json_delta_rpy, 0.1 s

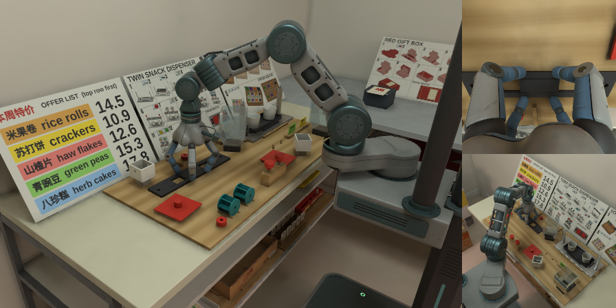R 561 318 33, 0 0 -100, 74 67 0, 72, tips 0 -46 156, 46 0 156, 0 45 156, -45 0 156. Base. Camera -133 1082 607, 52 -72 -45, -81 -59 2

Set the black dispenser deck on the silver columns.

{"arm": {"position": {"x": 0.0, "y": 0.0, "z": 14.0}, "grip": 0.35}}
